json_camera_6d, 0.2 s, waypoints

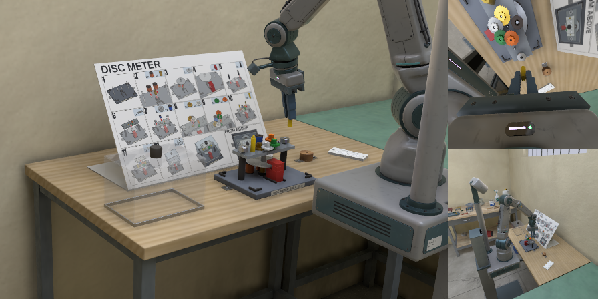R 177 -95 1798, 14 91 38, -35 -32 88, 11. Base. Camera 631, 5 -95 -31
{"arm": {"position": [0.177, -0.095, 1.798], "rotation": [-0.924, 0.260, -0.279, -0.354, -0.316, 0.880], "gripper": 0.011}, "base": [0.000, 0.000, 0.000]}

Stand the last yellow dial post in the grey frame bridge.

{"arm": {"position": [0.154, -0.079, 1.778], "rotation": [-0.908, 0.270, -0.321, -0.397, -0.310, 0.864], "gripper": 0.008}, "base": [0.000, 0.000, 0.000]}
